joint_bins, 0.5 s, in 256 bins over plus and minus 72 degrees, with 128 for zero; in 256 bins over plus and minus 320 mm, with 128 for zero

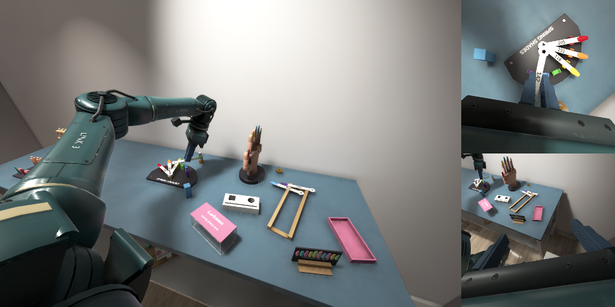R joints 100 105 -45 130 -46 75 -11, 285 -283 355, 60 57 -56, 74 -66 12, 110. L joints 111 54 -123 65 -83 102 152, 464 505 90, -34 23 -91, 56 83 0, 10. Torso joints 268. Base. Head 35 31. Camera 103 51 439, 70 49 -51, 57 -82 0

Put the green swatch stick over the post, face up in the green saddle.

128 128 128 128 128 128 128 255 114 123 132 86 144 134 156 0 128 128 128 128 128 128
